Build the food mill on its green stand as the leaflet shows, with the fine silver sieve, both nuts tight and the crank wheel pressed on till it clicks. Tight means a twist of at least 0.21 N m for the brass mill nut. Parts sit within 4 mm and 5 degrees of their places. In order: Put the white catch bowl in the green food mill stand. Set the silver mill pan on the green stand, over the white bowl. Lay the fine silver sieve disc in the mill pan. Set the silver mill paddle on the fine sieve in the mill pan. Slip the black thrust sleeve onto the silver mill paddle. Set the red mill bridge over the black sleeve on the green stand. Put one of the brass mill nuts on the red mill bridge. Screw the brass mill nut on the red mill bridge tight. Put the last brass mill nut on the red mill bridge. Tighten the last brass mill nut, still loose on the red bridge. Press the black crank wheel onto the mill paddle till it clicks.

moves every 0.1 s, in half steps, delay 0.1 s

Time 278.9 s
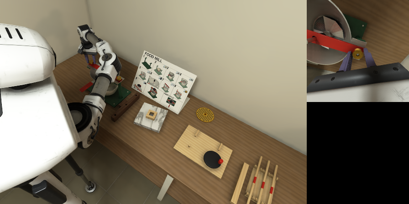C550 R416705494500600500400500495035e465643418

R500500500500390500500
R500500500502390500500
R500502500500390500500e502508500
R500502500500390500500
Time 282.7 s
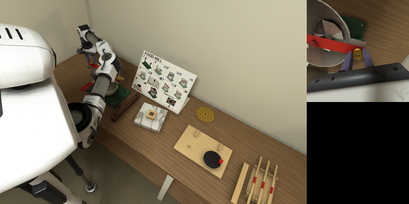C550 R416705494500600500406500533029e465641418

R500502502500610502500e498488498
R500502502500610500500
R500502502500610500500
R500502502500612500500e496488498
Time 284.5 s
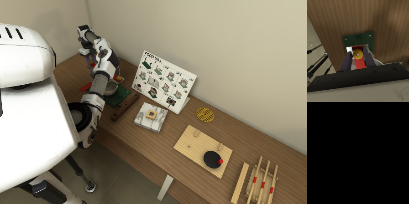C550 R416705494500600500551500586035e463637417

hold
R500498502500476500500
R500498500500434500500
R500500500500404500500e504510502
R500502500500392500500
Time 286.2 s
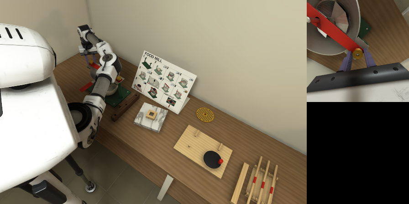C550 R416705494500600500410500457035e465644418

R498500500500390500500e498508504
R500502500500390500500
R500500500502388500500e502504502
R500500500500388500500
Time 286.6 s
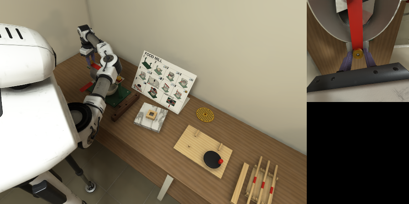C550 R416705494500600500466500406035e466645419

R500500500500390500500e500504500
R500500500500390500500
R500500500502390500500e502500500
R500500500502390500500
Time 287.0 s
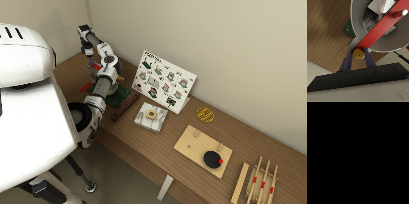C550 R416705494500600499551500414035e466647419

R500500500502412500500
R500500500500454500500
R500500500
hold
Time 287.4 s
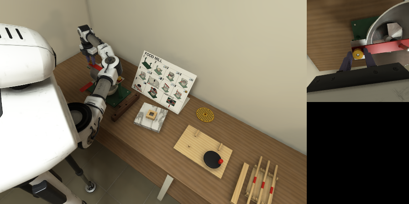C550 R416705494500600500586500449035e466648419

R500500500500500500465
hold
hold
hold
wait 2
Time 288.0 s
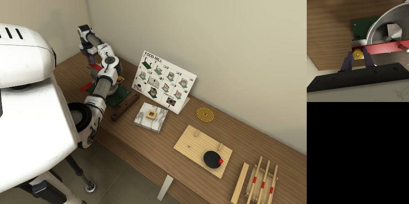C550 R416705494500600500586500449029e466648419

R500500500500524500500
R500500500500566500500e498490500
R500500500500598500500
R498500500500610500500
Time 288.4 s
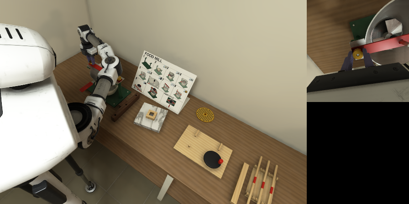C550 R416705494500600500568500426029e466647419

R498500500498610500500e496494500
R498500500498610500500
R498500500500610500500e496492502
R498500500500610500500
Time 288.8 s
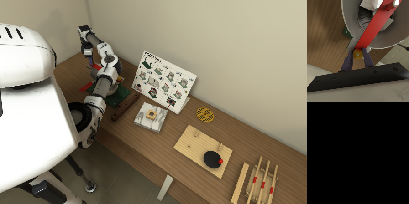C550 R416705494500600500506500400029e466646419

R498500502498610500500e494492497
R498500502498612500500
R498500502500612500500e496488498
R498500502500610502500
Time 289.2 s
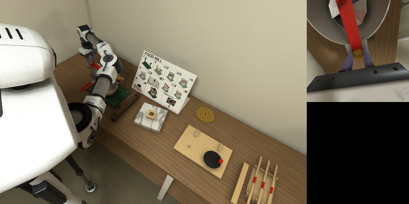C550 R416705494501600500426500432029e465644418

R500500502500610502500
R500500502500610500500e498492498
R500500502500612500500
R500500502500612500500e496486498
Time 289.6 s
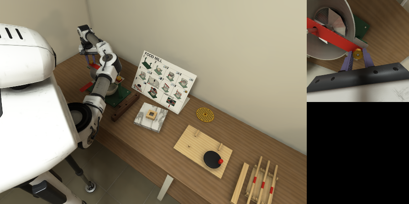C550 R416705494500600499400500494029e465643418

R500500502500610500500
R500502502500610500500
R500502502500612500500e498492498
R500502502500612500500
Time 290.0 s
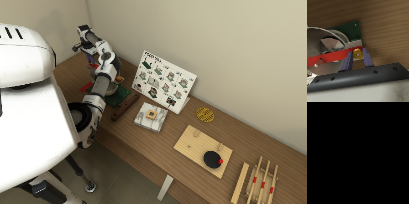C550 R416705494500600499432500573029e464641418

R500502502500610500500e496488498
R500502502500610500500
R500502502500610500500e494486497
R500502500500610500500
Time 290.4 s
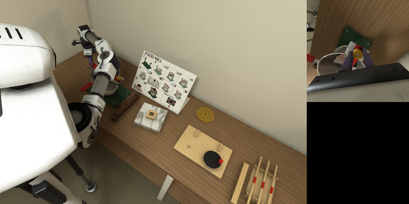C550 R416705494500600500504500600029e464638418

R500502500500588500500
R500502500500546500500
hold
hold
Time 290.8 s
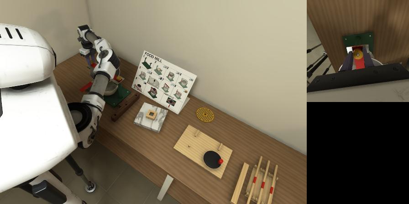C550 R416705494500600500551500586029e463637417

R500502500500500500514
R500502500500500500506
hold
hold
R500498500500494500500
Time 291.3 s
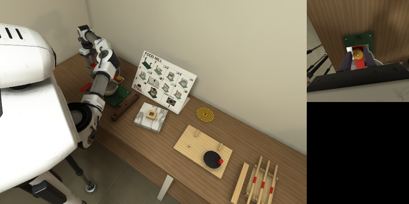C550 R416706494500600500551500586043e463638417

R500498500500456500500e498498500
R500500500500416500500
R500500500500394500500e502508502
R502500500500390500500
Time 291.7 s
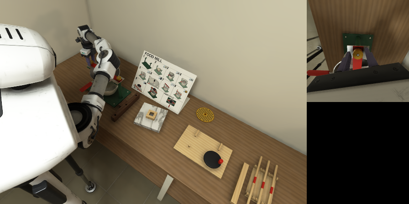C550 R416705494500600500524500597035e463638417

R500498502500390500500
R500500500500390500500e502510502
R500502500500390500500
R500500500502390500500e504506502
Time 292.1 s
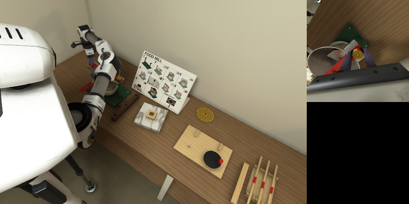C550 R416706494500600500441500580035e464641418

R500500500500390500500
R500500500500390500500e502508500
R500502500500390500500
R502500500500388500500e502506500
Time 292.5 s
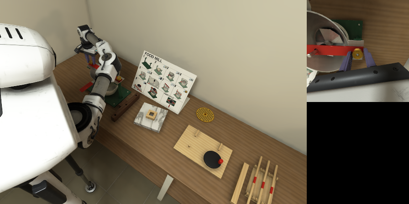C550 R416706494500600500403500525035e465642418

R500500500500388500500
R500500500500390500500
R500500500500390500500e502508500
R502500500500390500500
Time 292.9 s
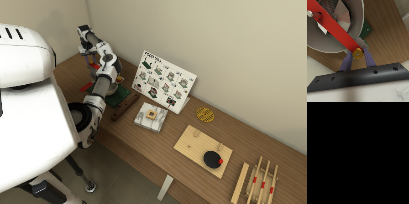C550 R416706494500600499420500441035e465645418

R500498500502390500500e502504502
R500500500502390500500
R500500500500388500500e500502500
R500502500500388500500
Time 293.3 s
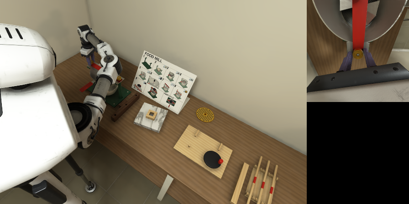C550 R416705494500600500485500401035e466646419

R498500500500390500500
R500500500500390500500e502506498
R500500500502390500500
R500500500502390500500e502500500
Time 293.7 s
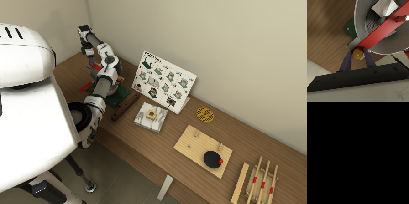C550 R416705494500600500559500420035e466647419

R500500500500390500500
R500500502500390500500
R500500500500388500500e500504500
R500502500502396500500
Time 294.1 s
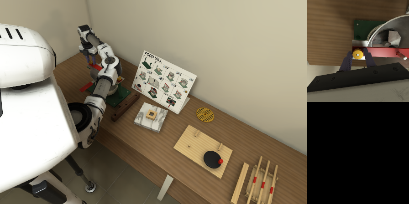C550 R416705494500600500597500475035e466649419

R500498500502432500500
R500500500
hold
R500502500500500500465
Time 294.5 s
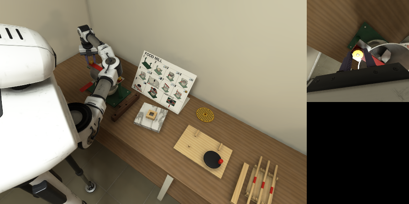C550 R416705494500600500597500525035e467649419

hold
R500500500
hold
hold
hold
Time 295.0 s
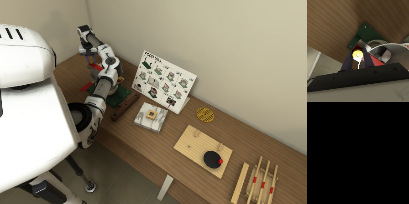C550 R416706494500600500597500525029e467649419

R500500500500508500500
R500500500500544500500e498496502
R500500500498584500500
R500500500498606500500e496492500
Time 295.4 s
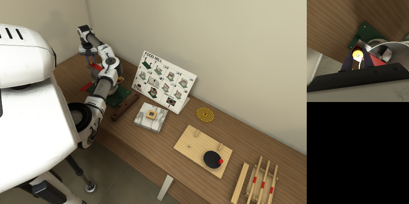C550 R416706494500600500599500513029e467649419

R500500500500610500500
R500500500500610500500e498490500
R500500500500610500500
R500500500500612500500
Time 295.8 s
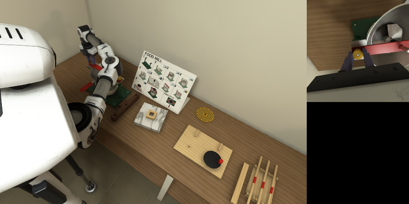C550 R416706494500600500581500441029e466648419

R498500500500612500500e498492500
R498500500500610500500
R498500500500610500500e496488500
R498500500498610502500
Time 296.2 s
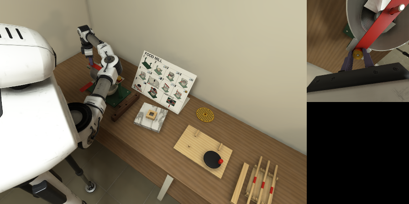C550 R416706494500600500506500400029e466646418

R498500502498610502500
R498500502500610500500e496494500
R498500502500612500500
R498500502500612500500e496488498
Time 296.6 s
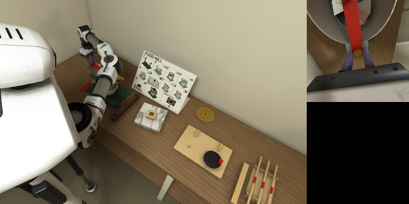C550 R416706494500600500434500425029e466645418

R500500502500610500500
R500500502500610502500e498490500
R500500502500612502500
R500500502500612500500e496490500
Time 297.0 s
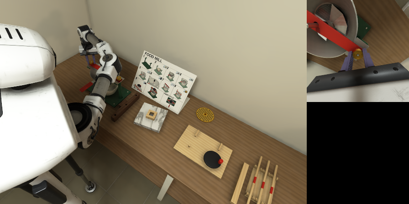C550 R416706494500600500401500484029e465643418

R500500502500610500500
R500500502500610500500e496488498
R500500502500612500500
R500500502500612500500
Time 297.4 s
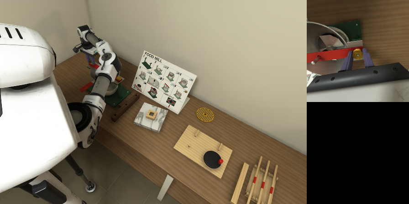C550 R416706494500600500419500559029e465641418

R500500502500610500500e496488498
R500500502500610500500
R500500502500610500500e494486497
R500500502500612500500
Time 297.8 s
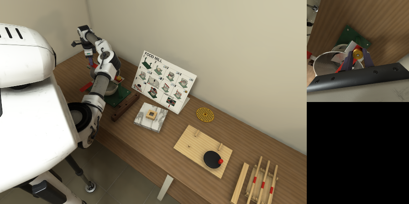C550 R416706494500600500494500600029e464639418

R500500500500604500500e494488499
R500500500500568500500
hold
hold
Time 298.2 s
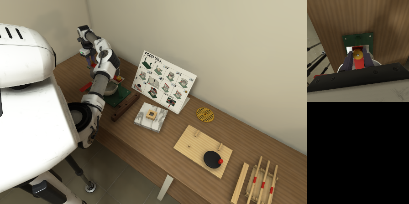C550 R416706494500600500551500586029e463637417

hold
R500500500500500500514
R500500500500500500506
hold
hold
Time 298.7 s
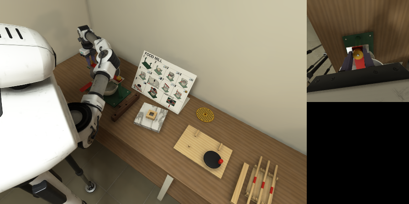C550 R416706494500600500551500586043e463637417

R500500500500476500500
R500500500500434500500
R500500500500402500500e502508502
R500500500500392500500
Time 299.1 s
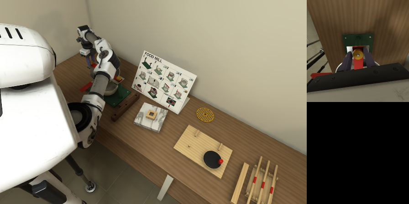C550 R416706494500600500533500594035e464638418

R500500500500390500500
R502500500500390500500e504510502
R502500500500390500500
R500498500500390500500e502506500
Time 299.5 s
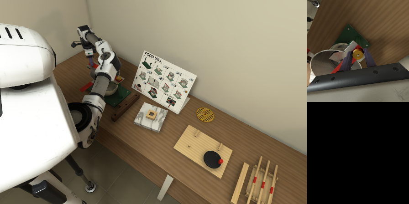C550 R416706494500600500449500586035e465641418

R500502500500390500500
R500500502500390500500e502508498
R500502500500388500500
R500500500500388500500e502504498
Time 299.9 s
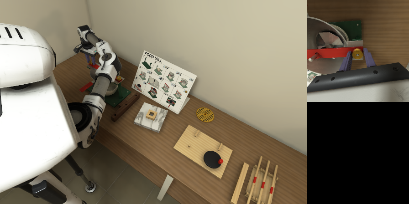C550 R416706494500600500406500534035e465643418

R500500500500390500500
R500498500500390500500
R500500500500390500500e502508500
R500502500500390500500
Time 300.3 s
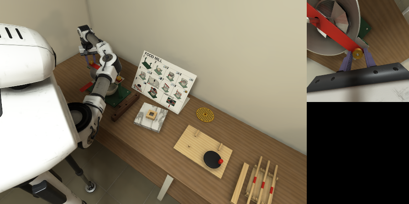C550 R416706494500600499414500449035e465645419

R500500500502390500500
R500500500500390500500e500504500
R500500500500388500500
R500500500500388500500
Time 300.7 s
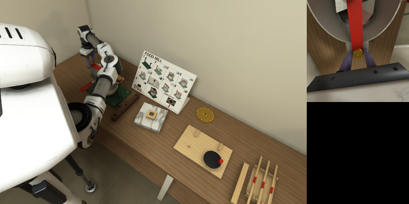C550 R416706494500600500466500406035e466646419

R500500500502390500500e504504500
R500500500502390500500
R500500500500390500500
R500502500500390500500e500508502
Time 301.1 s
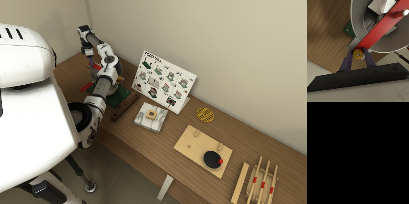C550 R416706494500600500551500414035e466648419

R500500500500390500500
R500498500502388500500e502498500
R500500500502388500500
R500500500500390500500
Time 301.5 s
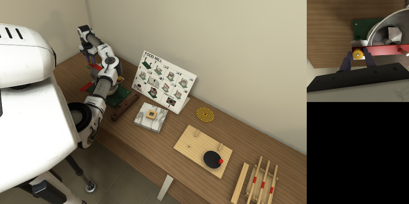C550 R416706494500600500594500466035e466648419

R500500500500414500500e500502500
R500500500500454500500
R500500500
hold
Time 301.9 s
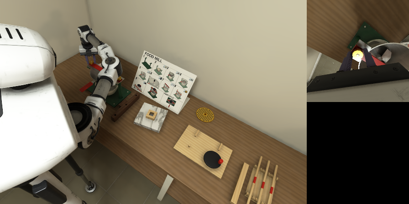C550 R416706494500600500597500524035e466649419

R500500500500502500465
R500500500
hold
hold
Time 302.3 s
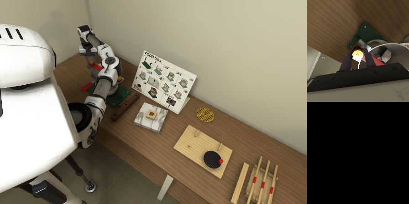C550 R416706494500600500597500525035e466649419

hold
hold
R500500500500524500500
R500500500500566500500
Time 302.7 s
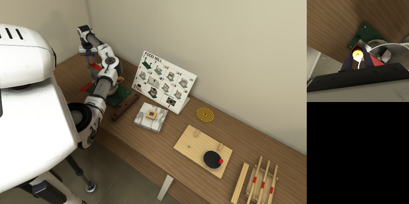C550 R416706494500600500597500524029e466649419

R500500500500598500500e500496500
R500500500500610500500
R500500500500610500500e498494502
R500500500500610500500
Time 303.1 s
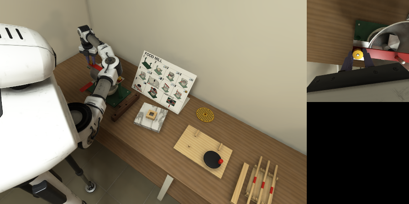C550 R416706494500600500590500457029e466648419

R500500500500612500500e496490502
R500500500498612500500
R500500500498612500500e496490498
R500500500500612500500
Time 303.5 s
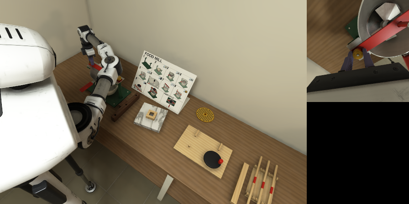C550 R416706494500600500543500410029e466647419

R498500500500612500500
R498500502500612500500e496494500
R498500502500610500500
R500500502500610500500e496490500
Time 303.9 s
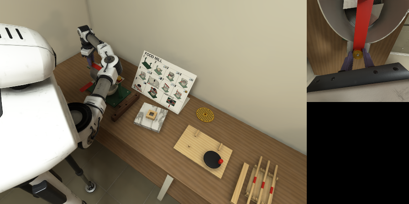C550 R416706494500600500456500410029e466646418

R500500502500612502500
R500502502500612502500e496490502
R500502502500612502500
R500502502500612502500e496490502
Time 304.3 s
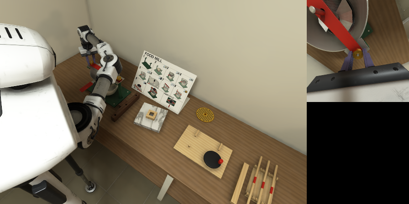C550 R416706494500600500409500458029e466644418

R500502502500612502500
R500502502500612502500
R500502502500612502500e496488500
R500502502500612502500
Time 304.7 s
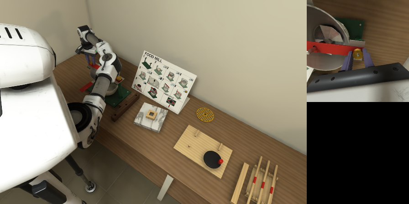C550 R416706494500600500407500536029e465643418

R500502502500600500500
R500500502500582500500
R500500502500570500500e496492500
R500500502500566500500
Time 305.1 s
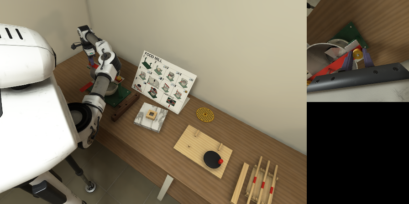C550 R416706494500600500452500587029e465641418

R500500502500558500500
R500500502500546500500
R500500502500538500500
R500500500500534500500e498492498
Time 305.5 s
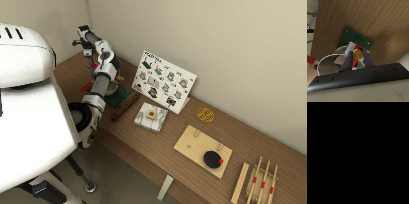C550 R416706494500600500490500600029e464640418

R500500500500526500500
R500500500500514500500
hold
hold
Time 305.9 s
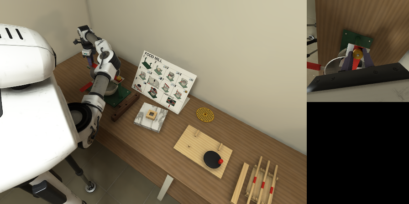C550 R416706494500600500508500600029e464639418

R500500502500518500500
R500500502500534500500
R500500500500542500500
R500500500500540500500e498492498
